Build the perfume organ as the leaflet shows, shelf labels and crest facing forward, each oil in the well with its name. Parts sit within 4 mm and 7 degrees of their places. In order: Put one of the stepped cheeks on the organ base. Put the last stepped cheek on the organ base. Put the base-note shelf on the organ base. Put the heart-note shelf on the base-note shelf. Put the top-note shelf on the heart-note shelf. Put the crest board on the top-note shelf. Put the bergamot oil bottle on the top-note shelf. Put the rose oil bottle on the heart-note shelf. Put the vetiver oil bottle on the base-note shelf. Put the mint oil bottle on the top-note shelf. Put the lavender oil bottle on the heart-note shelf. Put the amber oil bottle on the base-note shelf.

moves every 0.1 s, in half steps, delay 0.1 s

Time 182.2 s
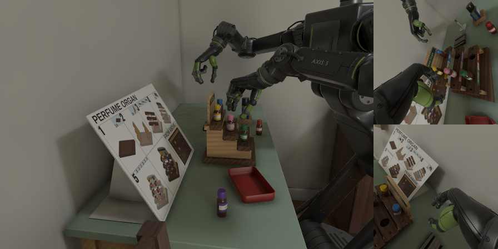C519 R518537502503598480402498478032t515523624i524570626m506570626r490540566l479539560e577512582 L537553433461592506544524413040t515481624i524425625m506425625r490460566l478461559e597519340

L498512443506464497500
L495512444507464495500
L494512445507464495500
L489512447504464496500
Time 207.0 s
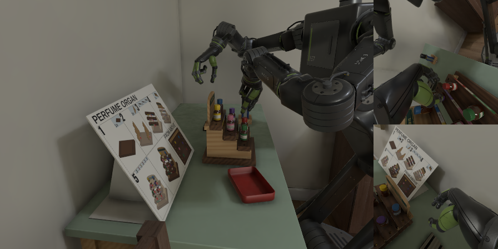C519 R517537503503598479402498478032t515523624i524570626m506570626r490540566l479539560e577512582 L551559468466592521449501414031t514477624i524430626m506430625r490459566l479461559e570534369

L498436425501480501500
L498434422501480501500
L500440429501482501500
L497446438501484501500
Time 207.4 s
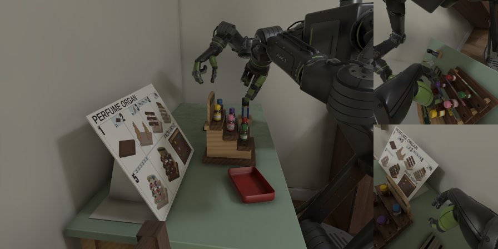C519 R518537503503598479402498478032t515523624i524570626m506570626r490540566l479539560e577512582 L550545452463591517462502407031t514477624i524430626m506430625r490459566l479461559e577526357

L498456449501486501500
L498466460501488501500
L499478475
L501490490500498500500
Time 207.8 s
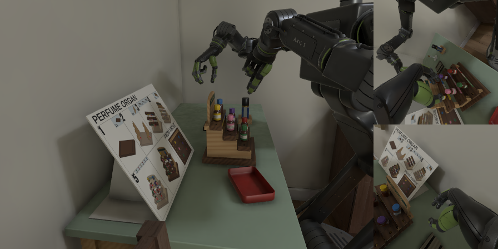C519 R518537503503598480402498478032t515523624i524570626m506570626r490540566l479539560e577512582 L549537442460590515472503404031t514477624i524430626m506430625r490459566l479461559e584520348

hold
hold
L503498500
hold
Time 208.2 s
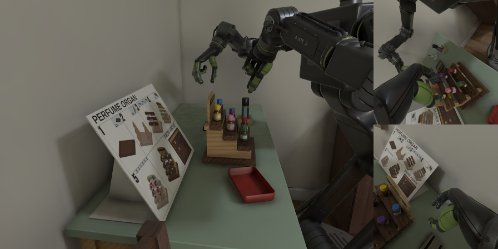C519 R517537503503598480402498478032t515523624i524570626m506570626r490540566l479539560e577512582 L549536441460591514472503404031t514477624i524430626m506430625r490459566l479461559e585519347

hold
hold
hold
hold
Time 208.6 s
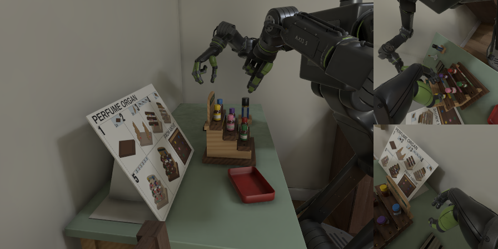C519 R518537503503598480402498478032t515523624i524570626m506570626r490540566l479539560e577512582 L549536441460591514472503404031t514477624i524430626m506430625r490459566l479461559e585519347

done
